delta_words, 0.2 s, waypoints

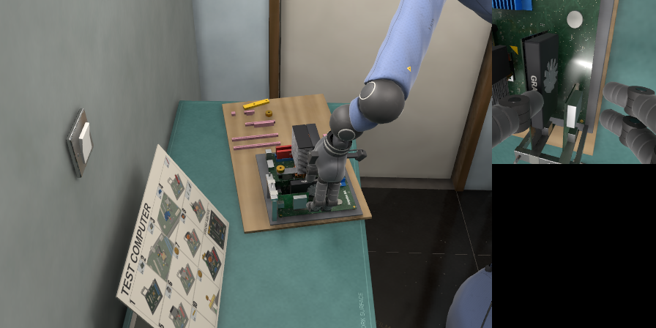R 138 1038 1056, -21 96 21, 12 23 -96, 58, tips 0 -42 177, 15 38 178, -15 38 178. Base. Camera 1939, -2 67 74, 100 3 0

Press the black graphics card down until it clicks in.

R right 1 down 24 near 7 tipnear 4 tipright 1 close 14t500531493i500500500m500500500 B500500500
